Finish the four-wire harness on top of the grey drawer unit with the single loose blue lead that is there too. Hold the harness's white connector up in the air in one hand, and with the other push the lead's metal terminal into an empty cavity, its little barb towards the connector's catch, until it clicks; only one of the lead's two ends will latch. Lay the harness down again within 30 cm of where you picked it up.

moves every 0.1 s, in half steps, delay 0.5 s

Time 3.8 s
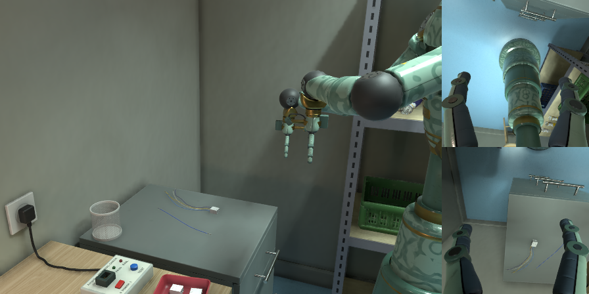C520 R553615565500600500480500402083t500451596i500549597e616572560 L554589490500600500520500598083t500550596i500451597e568538429

R503498500 L503498500
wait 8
R501496496t500501500i500499500 L500498500t500499500i500501500
R495490487t500509500i500488500 L492490503502502504500t500491499i500511497
R486482476t500512500 L483478509502504507500t500488496i500512496
R473470456t500511500i500489500 L467462518503508511500t500489494i500512493
R462458441t500508499i500490499 L450446527508510515500t500491492i500512490
R460454441503494500500t500507500i500489500 L440438532508512518500t500487491i500511491
R463456452507488498500i500489500 L438432535508512521500t500489493i500510494
R472460471510480495500t500506500i500495500 L438430535508514521500t500492496i500510497
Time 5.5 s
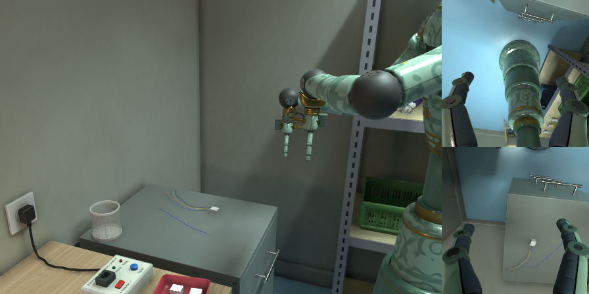C520 R551613562500600500481500402071t500458597i500540597e614571559 L552587491498600501521500598071t500542596i500460596e568537429

R480466487513474495500t500506500i500495500 L438430535508514521500t500491498i500510499
R483470498515470495500t500507500 L436432536508514521500t500489500i500508500
R485470502515468495500t500498500i500495499 L435432535508514521500t500488499i500502499
R485470502515466495500t500505499i500487497 L435432535508512521500t500499500i500502500
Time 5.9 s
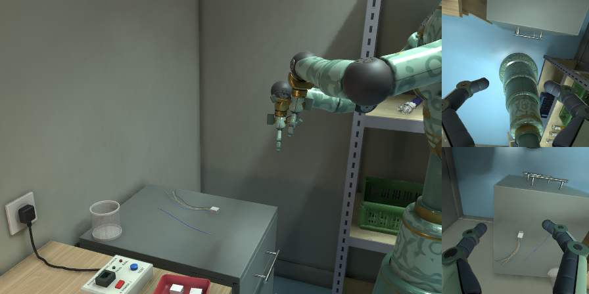C520 R542604551501600503485503401050t500468597i500528597e605567553 L539574498485599507530498595042t500527586i500474585e565531435

R485472502517466494500t500502499i500497499 L436432533508512521500t500501500
R485472502517468494500t500510498i500491498 L440434532506512520500t500504499i500507498
R486470501515468495500t500501500i500506501 L446442529506512517500t500499500i500504500
R486470501515466495500t500500501 L461456521506510514500i500501500
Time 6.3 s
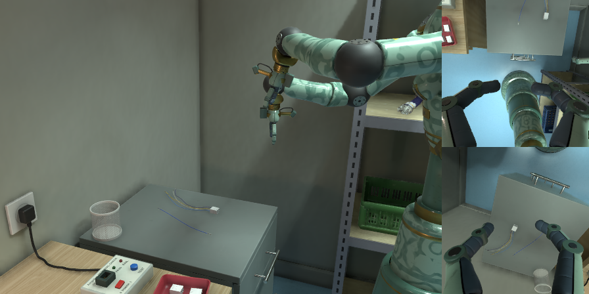C520 R537598550503599514507513401039t500474597i500524597e599562552 L524559506471595515540498592022t500515584i500483585e562524442

R485470502517466497500 L476470514505506510500t500496499i500504499
R485470502518468495500 L490486505t500497501i500501501
R486472501517468494500 Lt500498499i500504499
R486470501515466495500 L504498498t500499501i500499501
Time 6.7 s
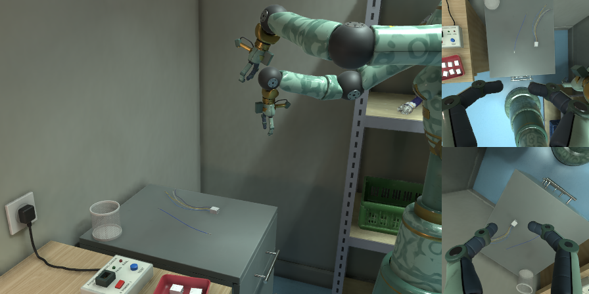C520 R533592550502596526532524408026t500479595i500516595e594557552 L510546513460589523548499587019t500517584i500487584e561517450

R486470501515466495500 Lt500498499i500504499
R486472501517468494500 Lt500500501i500498501
R485470502517468494500
R486470503515468495500
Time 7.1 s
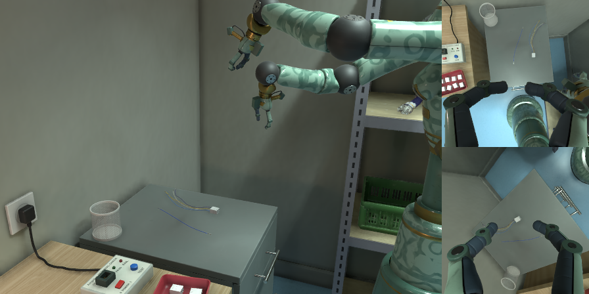C520 R529586551498592538554533423035t500477597i500523596e591553551 L507542515457587525551500586014t500513584i500489584e562516453

R486472503515466495500
R487472502515466495500
R487470502517468494500
R485470502518468495500
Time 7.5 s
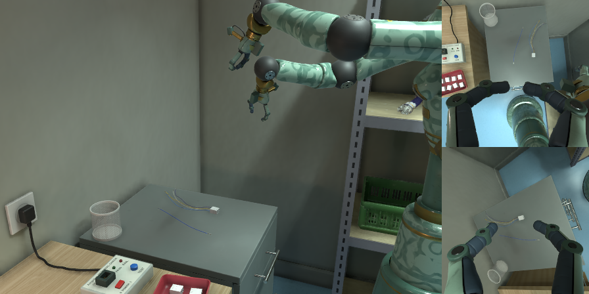C520 R525580552491587548573539443035t500477597i500523596e589548552 L507542515457587525551500586013t500512584i500489584e562516453

R485472502517468497500
R487472502515466495500
R487470502515466495500
R486470503517468494500
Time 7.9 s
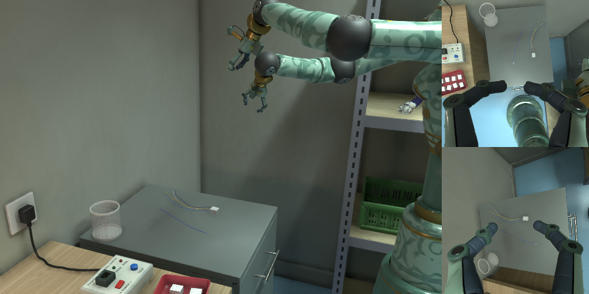C520 R521573552482582555586540468035t500477597i500523596e588545553 L507542515457587525551500586014t500513585i500487585e562516453

R485472502517468494500
R486472503515468495500
R486470503515466495500
R487470502517466494500
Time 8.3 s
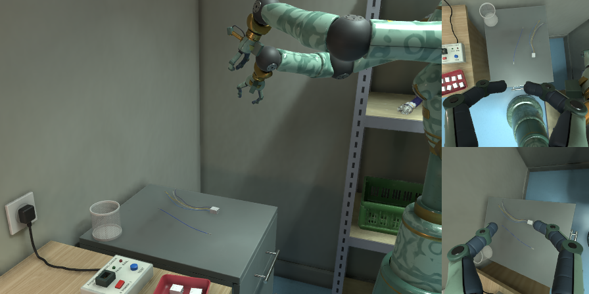C520 R518568553472576558592540493035t500477597i500523596e587543555 L507542515457587525551500586014t500513585i500487585e562516453

R487470502517468494500e499476513
R486472503515468495500e496462519
R486472503517466497500e497454521
R486472503515466495500e501456520
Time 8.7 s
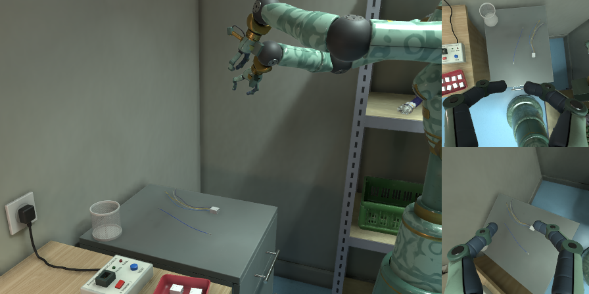C520 R514562554460570559592535520035t500477597i500523596e587540557 L507542515457587525551500586014t500513585i500487585e562516453

R485470502515466495500e499444516
R486470501517468494500e496420510
R487470502517468494500e497404503 Le500504506
R486470503515468495500e501398490
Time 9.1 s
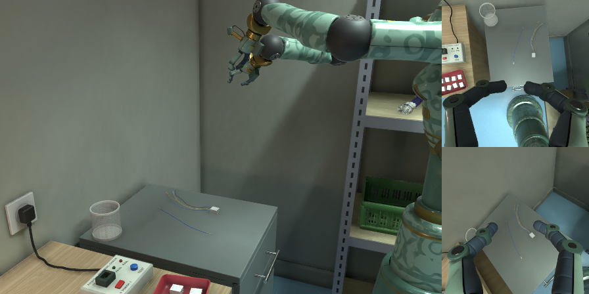C520 R510556554449565556585527546035t500477597i500523596e587534561 L507542515457587525551500586014t500513585i500487585e562516453

R486472503515466495500e499396472
R487474502517468494500e498406455
R490474505515472495500e499418442
R495480506510482498500e500448453
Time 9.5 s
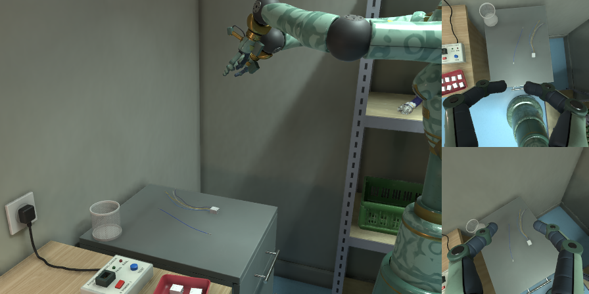C520 R506550555438561550571516569035t500477597i500523596e587520566 L507542515457587525551500586014t500513585i500487585e562516453

R499488504506490500500e499480475
Re497498489
hold
hold
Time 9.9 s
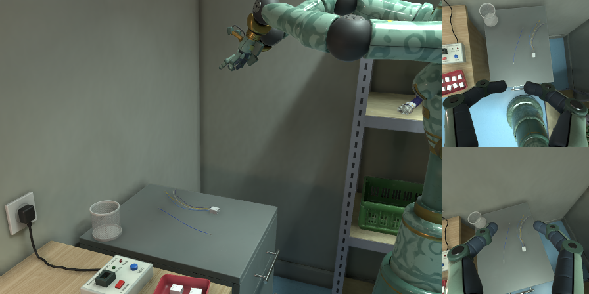C520 R501544555429558539550503586035t500477597i500523596e588493558 L507542515457587525551500586014t500513585i500487585e562516453

hold
hold
R506498500
R507498498 L506496497
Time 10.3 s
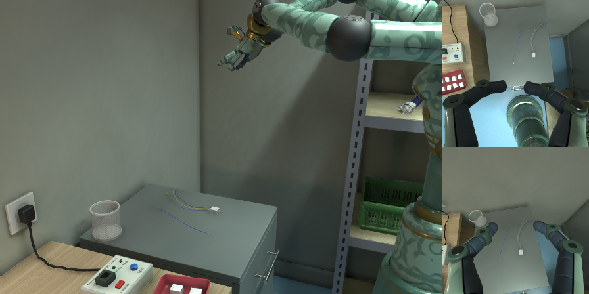C520 R501542556427557537546501589035t500477597i500523596e588490555 L507542515457587525551500586014t500513585i500487585e562516453

R508496497
L506498497
hold
R503500500
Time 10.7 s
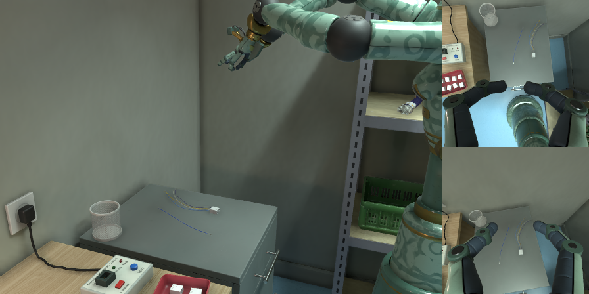C520 R501543556427557537546501589035t500477597i500523596e588490555 L507542515457587525551500586014t500513585i500487585e562516453

hold
R504504498 L503504500
R504514498e496526507 L503512500e500512506
R504524498e496540507 L504524498e499522504
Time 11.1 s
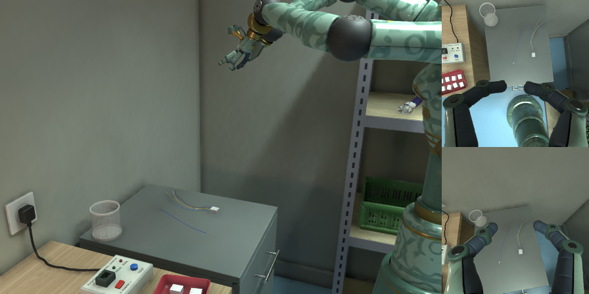C520 R501542556427557538546501589035t500477597i500523596e588489555 L507542515457587525551500586014t500513585i500487585e562516452

R504534501e497546503 L504534498e497534503
R503542500e496550502 L504540498e497544503
R503548500e493556504 L504550498e497548503
R504554498e493558504 L501554499e497548503
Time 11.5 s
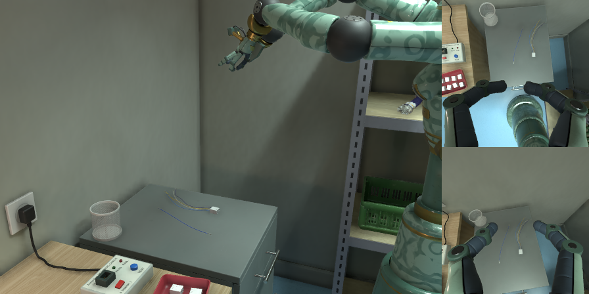C520 R501543556427557537546501589035t500477597i500523596e588490555 L507543515457587525551500586014t500513585i500487585e562516453

R504548498e494554503 L501548499e497546503
R504544498e494552503 L504544498e497546503
R504542498e494552503 L504542498e497546503
R503542500e494552503 L504542498e496546504
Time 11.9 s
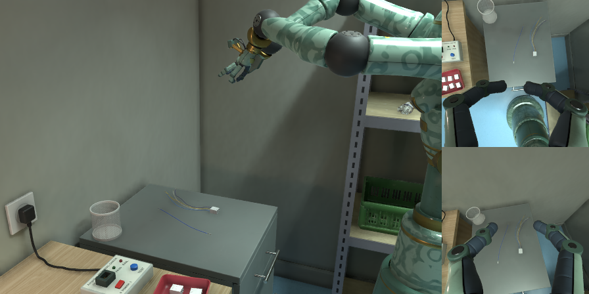C520 R501554556427557537546501589035t500477597i500523596e588501557 L507553515457587525551500586014t500513585i500487585e561525452

R503542500e496552504 L504542498e496544504
R504542498e495552506 L503542500e496544504
R504540498e495550506 L503540500e496544504
R503538500e494546503 L504536498e496542504
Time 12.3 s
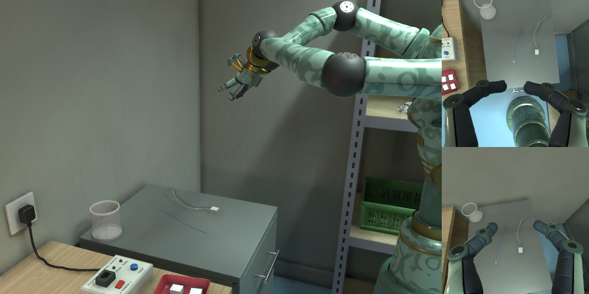C520 R501563556427557538546501589035t500477597i500523596e587509558 L507562515457587525551500586014t500513585i500487585e560533451

R503534500e494544503 L503534497e497538503
R504534498e494544503 L501536499e497538503
R504536498e494546503 L503536500e496540504
R503538500e494548503 L504538498e494542503
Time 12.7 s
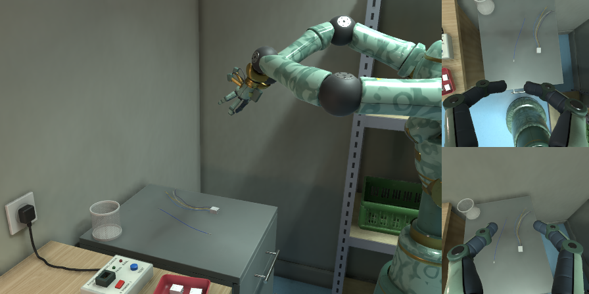C520 R501574556427557538547501589035t500477597i500523596e587522560 L507573515457587525551500586014t500513585i500487585e559545451

R503540500e495550506 L504540498e496544502
R503538500e495548506 L503538497e496542502
R503536500e495546506 L503536500e496540502
R504532498e496544504 L503532500e494538503
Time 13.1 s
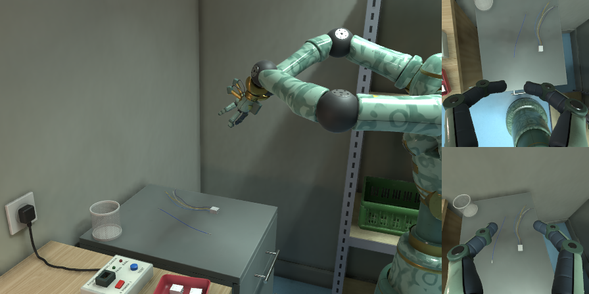C520 R501582556427557538547501589035t500477597i500523596e586530561 L507581515457587525551500586014t500513585i500487585e559553451

R504524498e497540503 L504524498e494536503
R504514498e499526501 L504514498
Re496516502
hold
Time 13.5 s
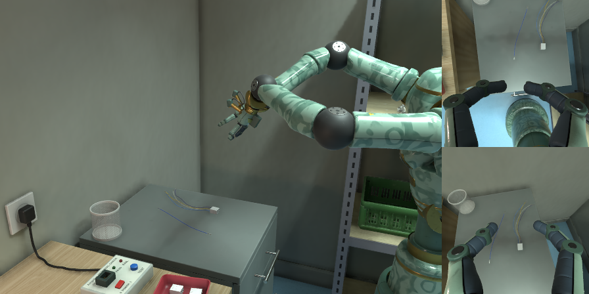C520 R501590556427557537546501589035t500477597i500523596e586537563 L507589515457587525551500586014t500513585i500487585e558560450

hold
R501500499
hold
hold
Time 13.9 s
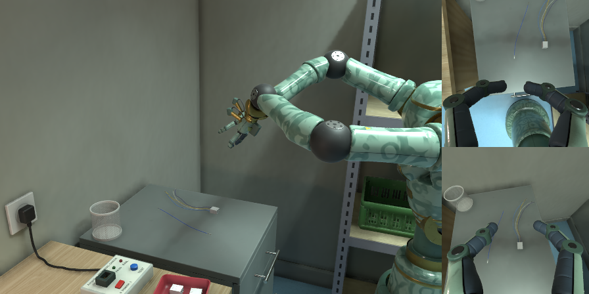C520 R501594556427557538546501589035t500477597i500523596e586545564 L507594515457587525551500586014t500513585i500487585e557567450

R503506500e496510496 L503506497e499508504
R503518500e494520497 L503516497e497520503
R501528499e494534500 L501528499e496530504
R501536499e493544504 L501538499e494540503
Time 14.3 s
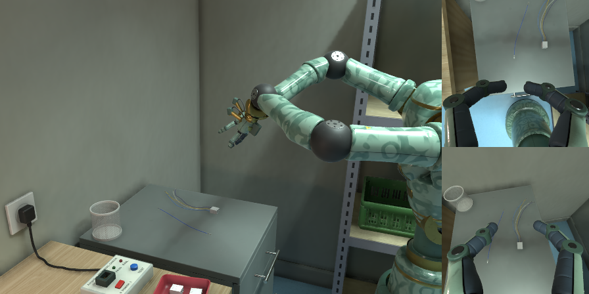C520 R501594556427557538547501589035t500477597i500523596e586545564 L507594515457587525551500586014t500513585i500487585e557567450

R503544500e492550506 L501544499e496544502
R503544500e492548503 L503544500e496542502
R503540500e493546504 L503540500e494540503
R504534498e493542504 L503534497e493538502
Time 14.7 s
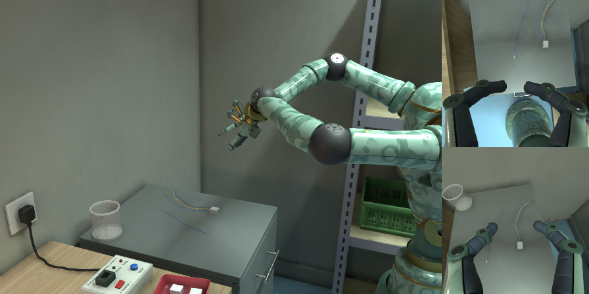C520 R501597556427557537546501589035t500477597i500523596e586546564 L507596515457587525551500586014t500513585i500487585e557569449

R504536498e493544504 L503534497e493538502
R501536499e493546504 L501536499e494540503
R501534499501500499500e493542504 L503534500e494540503
R503528500e494536503 L503528500e494534503
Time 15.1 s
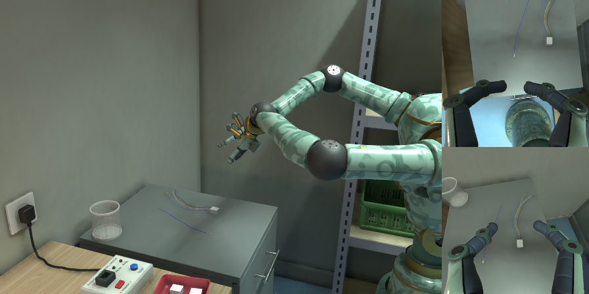C520 R501607556427557537546501589035t500477597i500523596e585556566 L507606515457587525551500586014t500513585i500487585e556577449

R503528500e494538503 L503530500e494534503
R503532500e495542506 L503534500e493538502
R503538500e493546504 L501538499e493542502
R501538499e493546504 L503538497e493542502
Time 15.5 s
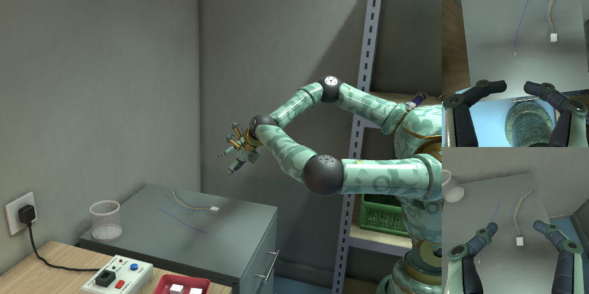C520 R501615556427557538547501589035t500477597i500523596e584565567 L507614515457587525551500586014t500513585i500487585e554586448

R501534499e493544504 L503534497e493540502
R503534500e495542506 L504532498e493538502
R503534500e495542506 L503534500e492538503
R503536497e493546507 L501538499e492542503
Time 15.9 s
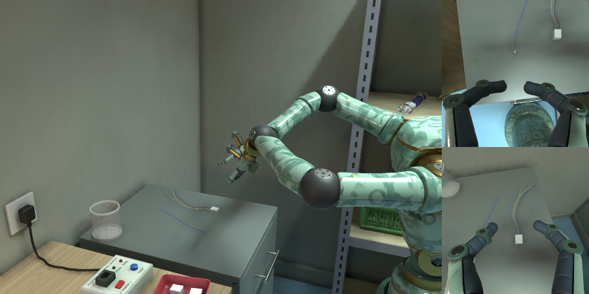C520 R501624556428558538547500589035t500477597i500523596e583575569 L507623515457587525551500586014t500513585i500487585e553596448

R503534497e493544507 L501536499e493542502
R503530500e495538506 L503530500e493536502
R503530500e495540506 L503530500e493536502
R503530500e495540506 L501530499e493538502
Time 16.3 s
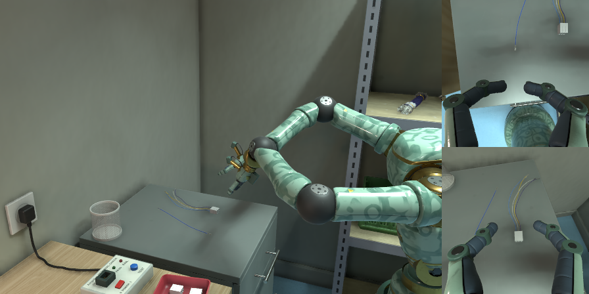C520 R501632556427557538546500589035t500477597i500523596e583583571 L507631515457587525551500586014t500513585i500487585e551604447

R503530500e495540506 L503530497e493538502
R501528499e493538504 L504528498e493536502
R501526499e496536504 L503524500e493532502
R503518500499500501500e497532506 L503518500e492532503
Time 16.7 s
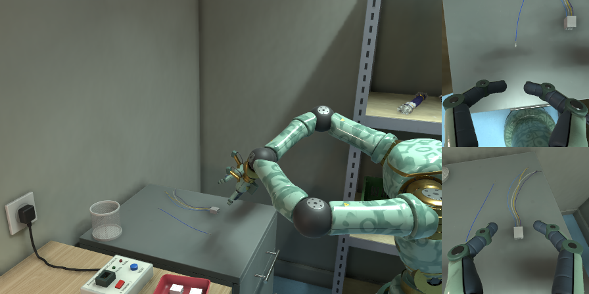C520 R501638556427558538546500589035t500477597i500523596e582590572 L507638515457587525551500586014t500513585i500487585e550610447

R504506498e499520504 Le493520504
hold
L503496497
hold
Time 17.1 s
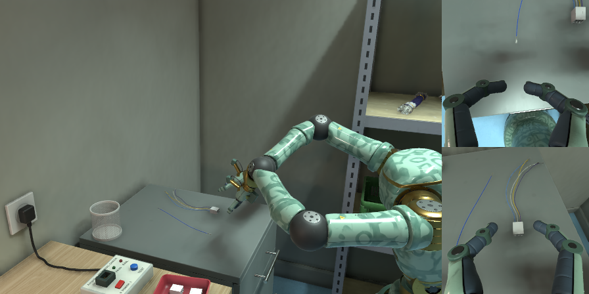C520 R501646556427558538546501589035t500477597i500523596e581600575 L507645515457587525551500586014t500513585i500487585e549619446

hold
hold
hold
hold
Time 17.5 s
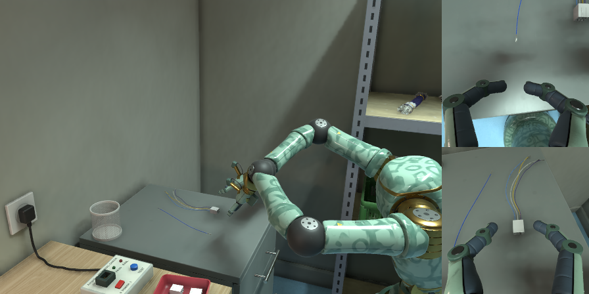C520 R502646556427557537546501589035t500477597i500523596e582602575 L507646515457587525551500586014t500513585i500487585e548622446

hold
hold
hold
R503504500 L500500500
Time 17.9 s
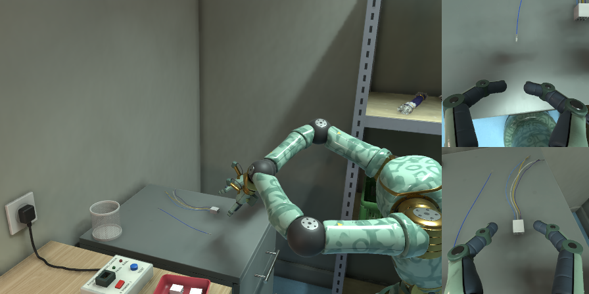C520 R501647556427557537546501589035t500477597i500523596e581602575 L507646515457587525551500586014t500513585i500487585e548622446

R499534501503498500500 L494506503
R494562500503496500500 L486512509
R496546499 L470524518
R501516499 L456534524
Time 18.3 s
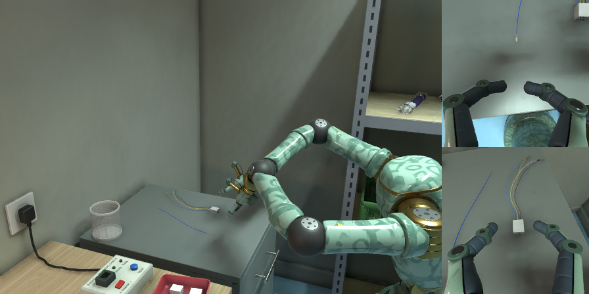C520 R501647556427557537546501589035t500477597i500523596e581602575 L507646515457587525551500586014t500513585i500487585e548622446

L451538526
L453536524500500503500
L464526518
L479516511
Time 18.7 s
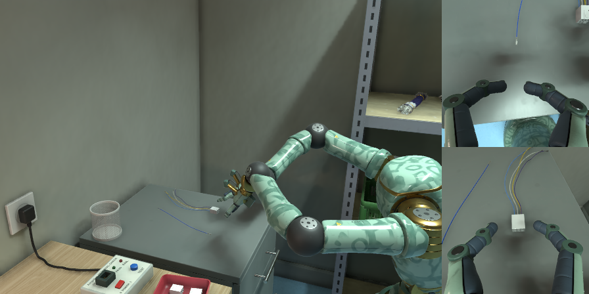C520 R500656556427557537545500589035t500477597i500523596e579606575 L503649517457587525551500586014t500513585i500487585e548623449

L492508503
hold
hold
hold
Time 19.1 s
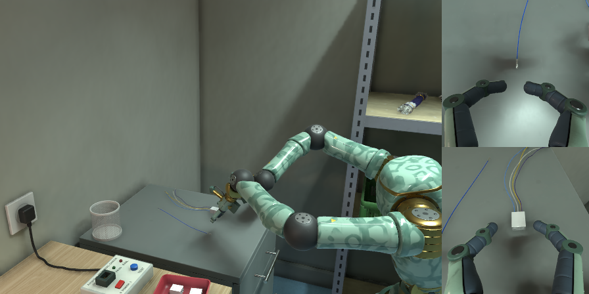C520 R501656556427557537545500589035t500477597i500523596e579607575 L494656522457586525551500586014t500513585i500487585e548625457

hold
hold
R500498500
hold
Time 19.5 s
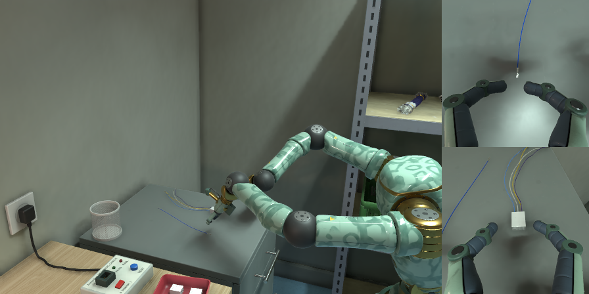C520 R501656556427557537545500589035t500477597i500523596e579607575 L492658523456586525551500586014t500513585i500487585e548626461

R500498500
hold
L503498500
hold
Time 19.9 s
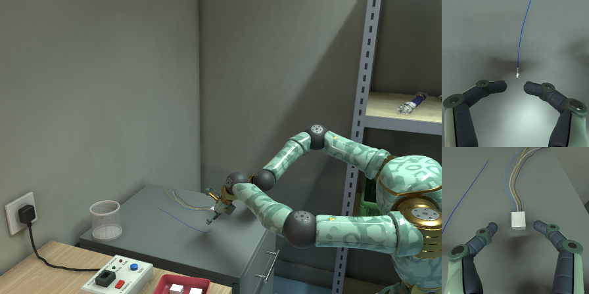C520 R501656556427557537545500589035t500477597i500523596e579607575 L492658523456586525551500586014t500513585i500487585e548626461

L500506500
L499514501
L496528504
L493538507500502500500
